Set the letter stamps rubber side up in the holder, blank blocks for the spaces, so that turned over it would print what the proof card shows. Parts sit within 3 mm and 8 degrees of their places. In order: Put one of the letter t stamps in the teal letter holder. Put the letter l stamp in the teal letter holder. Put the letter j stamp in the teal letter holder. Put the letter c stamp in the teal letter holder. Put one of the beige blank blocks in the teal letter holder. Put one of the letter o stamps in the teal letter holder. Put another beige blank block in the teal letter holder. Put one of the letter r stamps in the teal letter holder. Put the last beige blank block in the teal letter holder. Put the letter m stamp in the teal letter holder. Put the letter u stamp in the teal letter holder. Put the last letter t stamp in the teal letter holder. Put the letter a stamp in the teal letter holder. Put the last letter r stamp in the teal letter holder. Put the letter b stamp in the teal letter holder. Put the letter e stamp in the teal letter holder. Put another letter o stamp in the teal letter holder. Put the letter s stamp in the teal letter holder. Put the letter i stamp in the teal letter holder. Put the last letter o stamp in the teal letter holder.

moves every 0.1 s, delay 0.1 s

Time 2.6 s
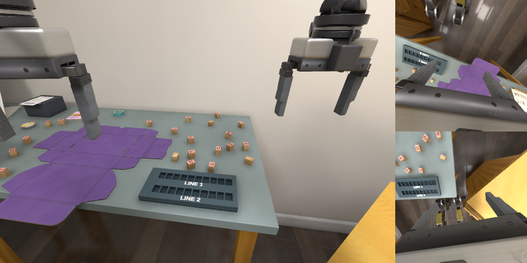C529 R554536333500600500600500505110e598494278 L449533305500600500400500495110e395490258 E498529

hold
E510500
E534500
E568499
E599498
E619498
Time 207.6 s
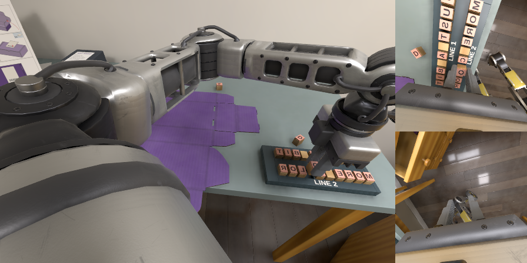C545 R601572190500600500489500401034e575530124 L563587307500600500488500401021e502541343 E554546

L500505500
L500506501
L500506500
L500506500
L500505500
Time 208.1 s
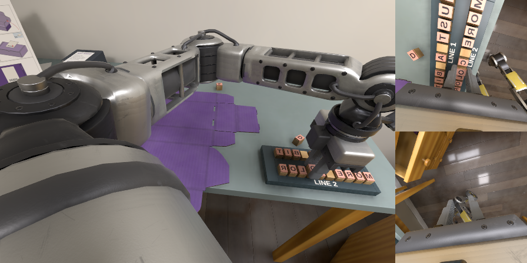C545 R601572190500600500489500401034e575530124 L563590307500600500488500401021e502542343 E554546

L500505500
L500503500
hold
hold
L500500500500500500513
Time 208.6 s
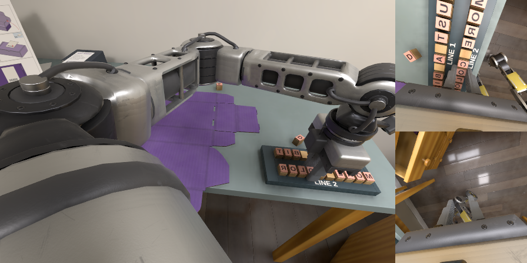C545 R601572190500600500489500401034e575530124 L563591307500600500488500401021e501543343 E554546

hold
hold
hold
L500495500
L500487500
L501476500
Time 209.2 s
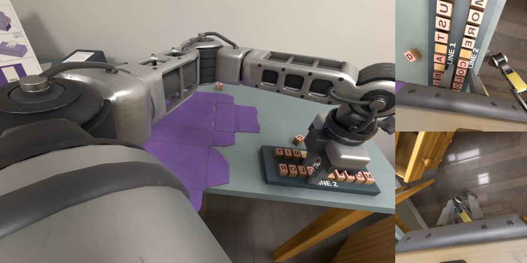C545 R601572190500600500489500401034e575530124 L563590307500600500488500401034e502542343 E554546

L503468500
L506462500
L508458500e510469498
L510459500500500500540e510462495
L511464501500500500540e508464494
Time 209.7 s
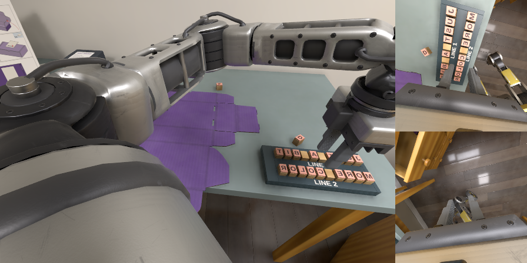C545 R601572190500600500489500401034e575530124 L566571307500600500488500401034e505528342 E554546

L510472500500500500535e508474493
L509479501e506482494
L506485500e505487495
L503491500e502489497
L502496500e501492498
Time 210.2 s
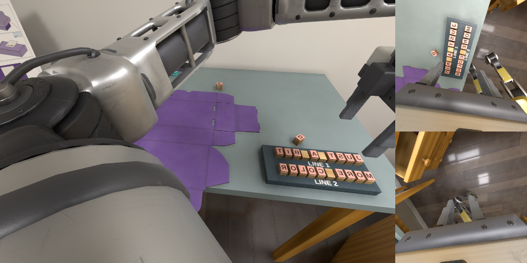C545 R602571190500600500489500401034e575530125 L571558307500600500488500401080e508518340 E554546

L501499500e500495499
hold
hold
hold
hold
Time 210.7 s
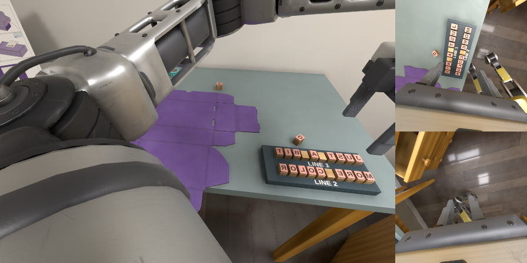C545 R601572190500600500489500401034e575530125 L571558307500600500488500401080e508517339 E554546

hold
hold
hold
hold
hold
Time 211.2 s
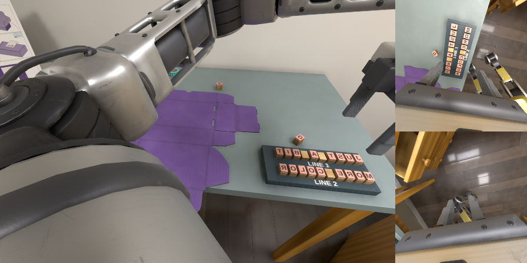C545 R601572190500600500489500401034e575530124 L571558307500600500488500401080e508517339 E554546

hold
hold
hold
hold
hold
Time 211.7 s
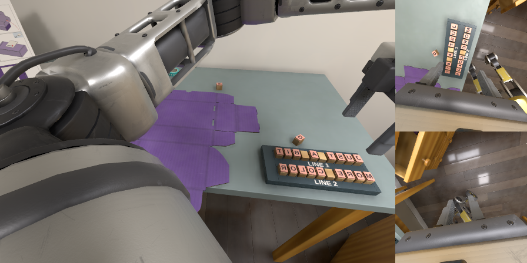C545 R601572190500600500489500401034e575530124 L571558307500600500488500401080e508517339 E554546

done
